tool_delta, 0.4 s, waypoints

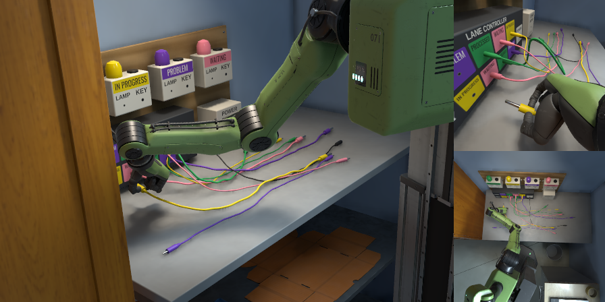R -248 590 1271, -40 90 18, 68 16 71, 2, tips 19 34 106, 20 57 108, 6 45 63, -10 43 56. Base. Camera 1455, -2 36 93, 100 6 0

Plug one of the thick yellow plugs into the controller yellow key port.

R531501528494489506498t502515492i502484490m500500500r500500500
